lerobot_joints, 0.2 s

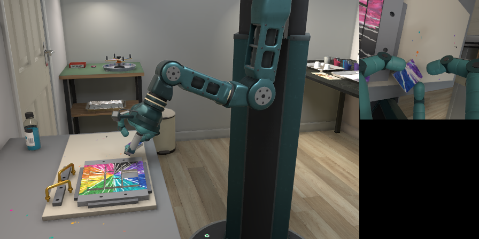R joints 57 -2 115 7 -83 95, 239 -358 770, -25 -60 -76, -89 -18 43, 37, tips 0 -31 137, 18 11 134, -25 14 137. Torso joints 613. Base. Camera 1083 68 1150, -90 -29 -32, -30 95 -1
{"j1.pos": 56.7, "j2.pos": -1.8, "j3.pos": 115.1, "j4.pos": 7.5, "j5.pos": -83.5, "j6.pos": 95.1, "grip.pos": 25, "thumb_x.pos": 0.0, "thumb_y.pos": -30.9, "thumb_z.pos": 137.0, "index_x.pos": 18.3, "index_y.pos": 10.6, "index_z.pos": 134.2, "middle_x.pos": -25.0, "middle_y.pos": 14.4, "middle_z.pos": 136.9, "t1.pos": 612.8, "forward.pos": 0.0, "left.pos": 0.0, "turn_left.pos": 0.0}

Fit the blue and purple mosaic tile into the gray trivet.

{"j1.pos": 45.0, "j2.pos": 0.6, "j3.pos": 111.6, "j4.pos": -6.1, "j5.pos": -80.1, "j6.pos": 116.6, "grip.pos": 15, "thumb_x.pos": 0.0, "thumb_y.pos": -26.6, "thumb_z.pos": 135.0, "index_x.pos": 18.1, "index_y.pos": 10.8, "index_z.pos": 134.3, "middle_x.pos": -19.6, "middle_y.pos": 10.8, "middle_z.pos": 134.3, "t1.pos": 612.8, "forward.pos": 0.3, "left.pos": 0.0, "turn_left.pos": 0.0}
